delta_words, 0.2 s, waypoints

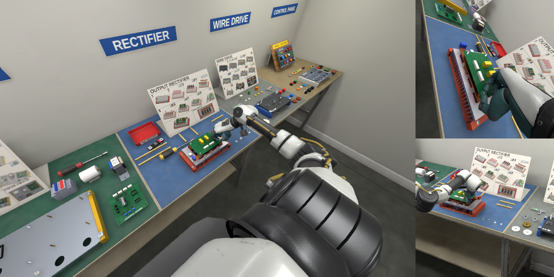R 61 618 534, -9 100 1, -99 -9 11, 0, tips 17 35 106, 19 57 109, 7 44 69, -10 41 62, -22 40 56. Base. Head -39 48. Camera 698, 0 75 67, 100 0 0

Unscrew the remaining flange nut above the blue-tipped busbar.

R near 1 tipaway 0 close 1t500503499i501495498m500500500l501501500 B500500500
